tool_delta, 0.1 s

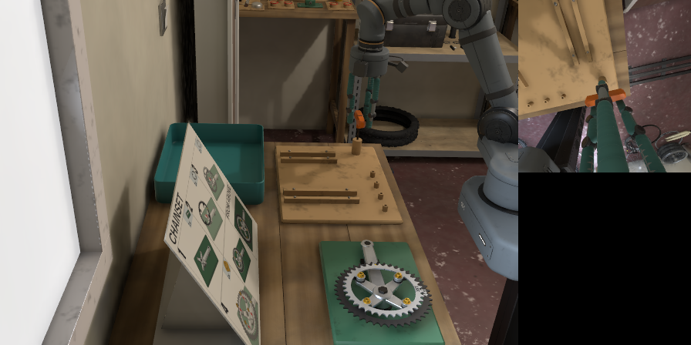R 298 678 1506, -1 100 0, -52 0 86, 47. Base. Camera 799, 1 49 87, 100 -2 0

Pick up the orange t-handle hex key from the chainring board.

R500500500500500501460 B500500500
